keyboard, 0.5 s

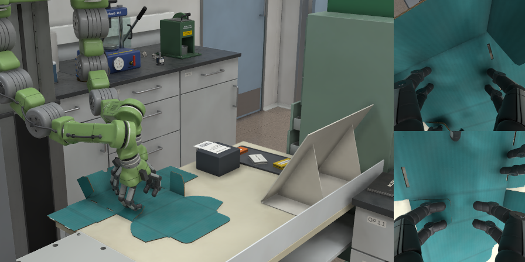R -161 761 1537, 20 95 25, 64 -31 70, 45, tips 19 -30 131, 18 31 131, -18 31 131, -18 -31 130. L -205 770 1665, 0 100 -1, 92 0 38, 105, tips 18 60 146, 18 -61 146, -18 -61 146, -18 61 146. Base. Camera 1607, 0 33 94, 100 0 0

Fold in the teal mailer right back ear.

R> d1 f5 w2 k2 thumb 0 -1 0 ring 0 0 1 L> x2 thumb 1 1 1 index 0 0 1
